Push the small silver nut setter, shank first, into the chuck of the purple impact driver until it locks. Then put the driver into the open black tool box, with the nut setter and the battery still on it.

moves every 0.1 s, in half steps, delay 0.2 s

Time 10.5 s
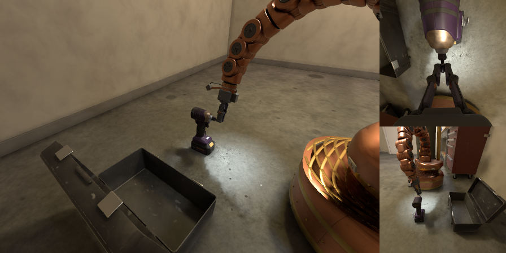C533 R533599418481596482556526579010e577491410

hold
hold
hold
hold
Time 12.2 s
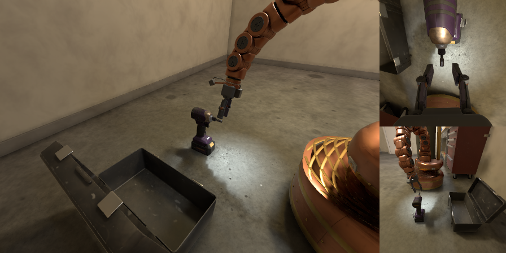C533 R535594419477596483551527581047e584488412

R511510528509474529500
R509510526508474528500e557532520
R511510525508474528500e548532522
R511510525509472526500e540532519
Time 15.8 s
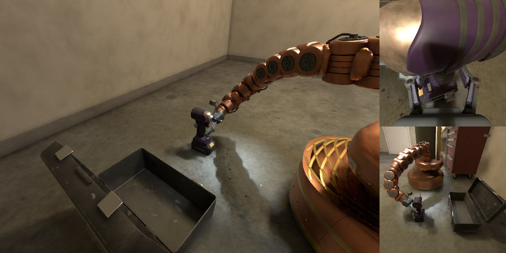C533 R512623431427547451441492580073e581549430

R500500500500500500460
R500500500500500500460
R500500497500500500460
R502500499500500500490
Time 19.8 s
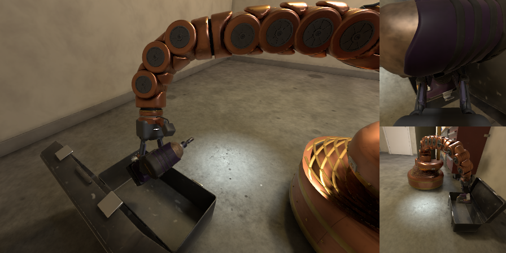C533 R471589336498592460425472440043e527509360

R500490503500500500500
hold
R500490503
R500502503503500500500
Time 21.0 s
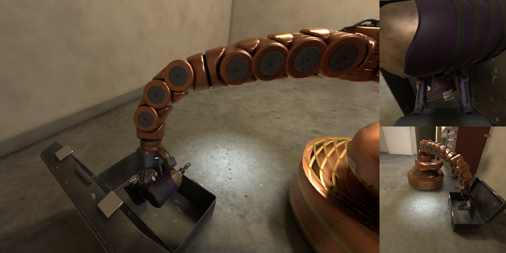C533 R469612333494593465430471435043e526526357

R501542504525500526500e512480456
R500530506525500529500e514478451
R502528506525500526500
R501524507525502526500
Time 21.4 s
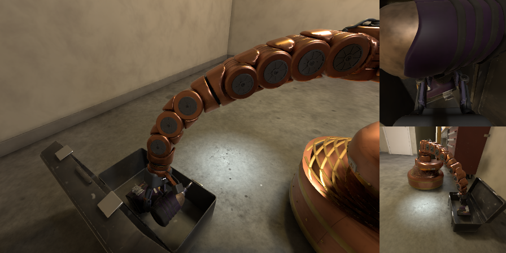C533 R469629333479595477435468431043e528530351

R503528503525500526500
R500520503521500522500
R498508501515500511500
R502500499510500505500
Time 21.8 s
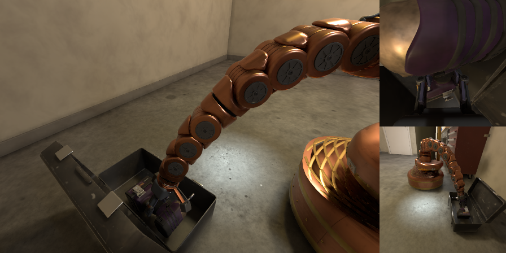C533 R468637334459591493441467426043e531531341

R500496497507500505500
R499496498505500506500
R497496500506500508500
R501498502508500506500
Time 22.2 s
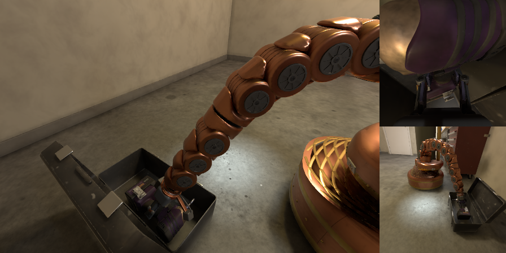C533 R468640334452588499443468424043e530533335

R506504500509500508500
R506510500511500509500
R504512502512500511500
R500510503512500511500
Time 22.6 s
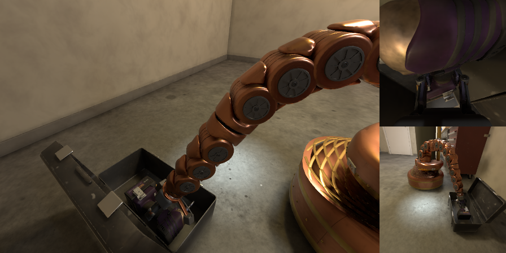C533 R468641334448585502445468423043e531535331

R501506502509500508500
hold
R500498500503500500500
hold
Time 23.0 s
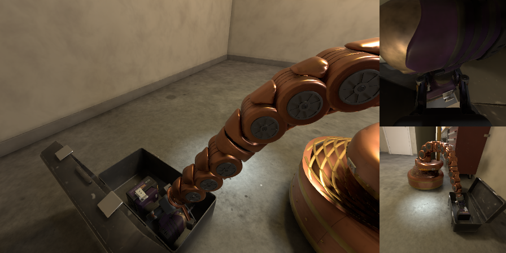C533 R468645334441580508448469421043e535542325

hold
R499504498503500500514
hold
hold
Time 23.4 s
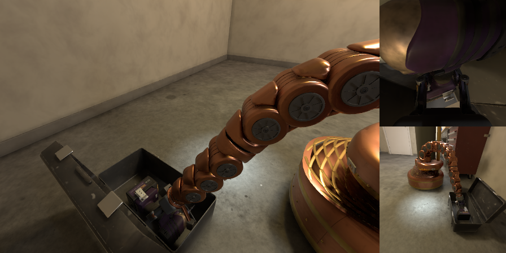C533 R468645334441580508448469421043e535542325

R500500503500500500500
hold
hold
hold
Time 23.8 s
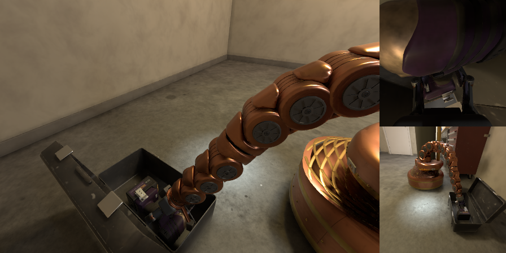C533 R468645334441580508448469420057e535543324

hold
R500500500
Re491496505
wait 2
Re492494506
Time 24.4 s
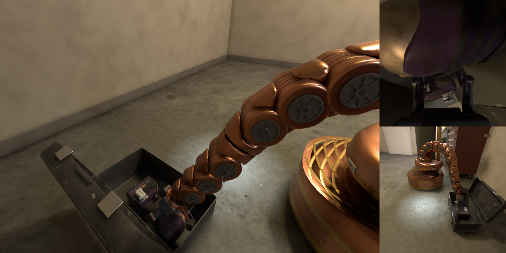C533 R468645334441580508448470420057e535543325

hold
hold
Re489492509
hold
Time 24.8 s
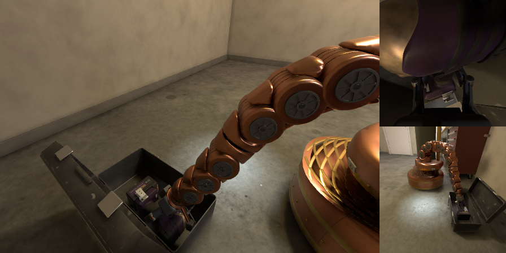C533 R468645334441580508448470420057e534542326

hold
hold
hold
hold
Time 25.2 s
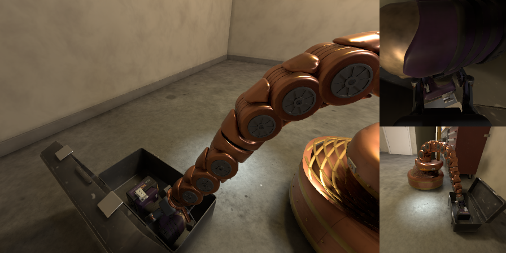C533 R468645334441580508448470420057e533541326

hold
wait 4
Re489492515
R509488498
R523470499
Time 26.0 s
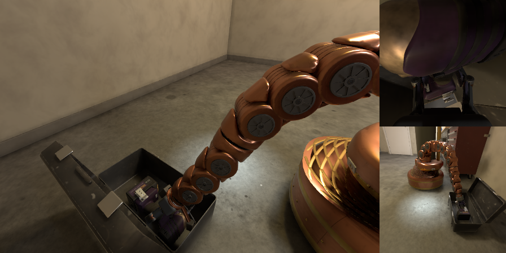C533 R468645334441580508448470420057e532541327

R534448500
R536436496
R526418496
R516406500499500498539
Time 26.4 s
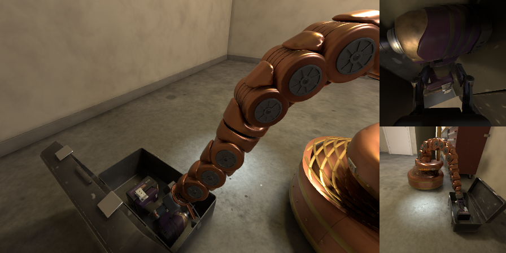C533 R472638333440580508448469420057e533534328

R506392500
R501390502e533406464
R498390501e539410456
R502384506
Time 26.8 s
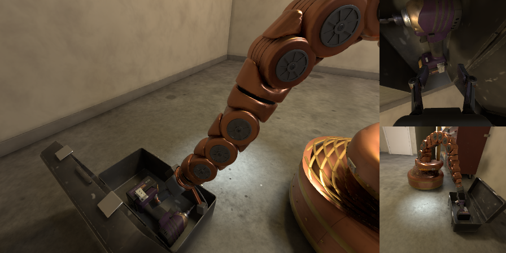C533 R475617333440580508448469420068e537515328

R502390512
R500420506502502499500
R500464500
R500482500
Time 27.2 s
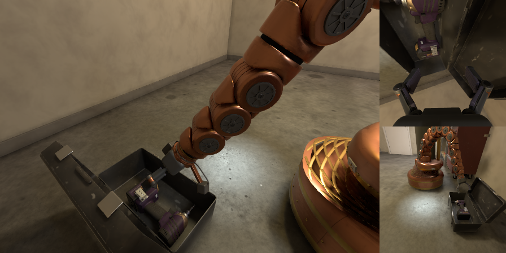C533 R475597333440580508448469420096e543496323

hold
hold
hold
hold
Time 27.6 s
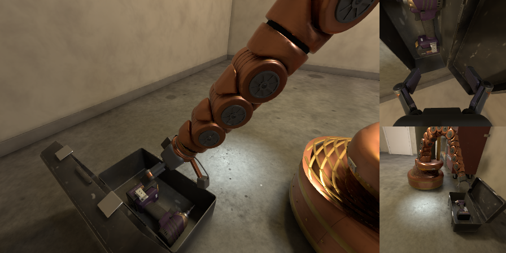C533 R475593333441580509447470420096e545492322

hold
hold
hold
hold
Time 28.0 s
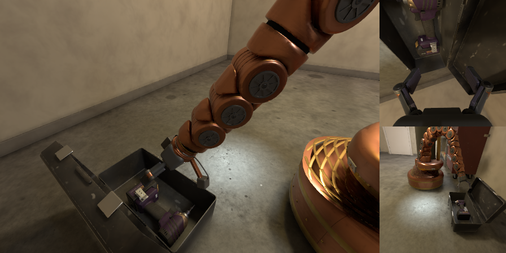C533 R475593333441580509447470420096e545492322

hold
hold
hold
hold
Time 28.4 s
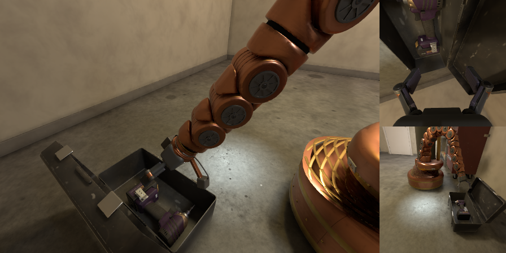C533 R475593333441580509447470420096e545492322

done
